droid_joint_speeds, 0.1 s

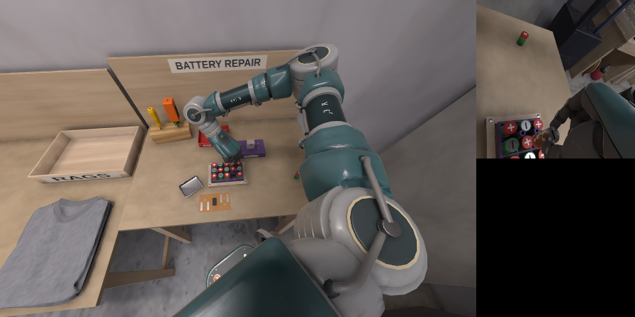R joints 94 45 -115 101 -72 100 30, 411 -219 136, 0 1 -100, -92 -39 -1, 7, tips 15 32 124, 16 63 125, 7 44 65, -10 41 57, -21 41 52. Torso joints 802. Base. Head -35 56. Camera 111 -45 651, 46 -31 -83, -57 -82 0

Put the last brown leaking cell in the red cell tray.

[0.01, -0.33, -0.01, -0.71, -0.61, 0.20, -1.51, 1.00, 0.000, 0.000, 0.000, 0.000, 0.000, 0.000, 0.000, 0.010, 0.000, -0.010, 0.007, -0.004, 0.000, 0.000, 0.000, 0.000, 0.000, 0.000, 0.00, 0.00, 0.00]
